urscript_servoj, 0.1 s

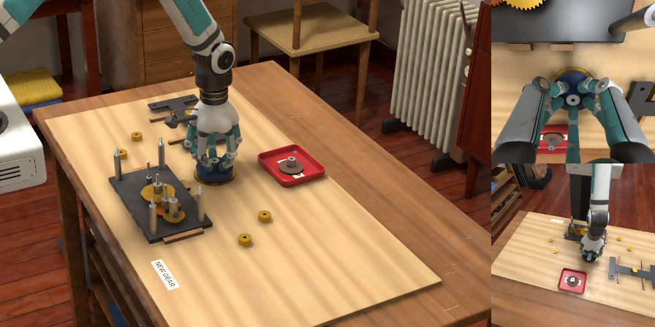R joints -14 50 100 0 31 -21, 578 132 809, 0 0 -100, 81 58 0, 33, tips 0 -25 146, 24 -8 146, 15 20 146, -14 20 146, -24 -8 147. Torso joints 724. Base. Camera -70 -1248 1748, 39 75 -53, 89 -46 1
servoj([-0.2495, 0.8674, 1.7417, -0.0067, 0.5335, -0.3666])
rq_move(201)
set_thumb([0.000, -0.025, 0.146])
set_index([0.024, -0.008, 0.146])
set_middle([0.015, 0.020, 0.146])
set_ring([-0.014, 0.020, 0.146])
set_little([-0.024, -0.008, 0.147])
set_torso([0.724])
set_base([0.000, 0.000, 0.0000])

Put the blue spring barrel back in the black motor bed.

servoj([-0.2489, 0.8689, 1.7394, -0.0067, 0.5335, -0.3672])
rq_move(203)
set_thumb([0.000, -0.024, 0.146])
set_index([0.023, -0.008, 0.146])
set_middle([0.014, 0.019, 0.146])
set_ring([-0.013, 0.019, 0.146])
set_little([-0.022, -0.007, 0.147])
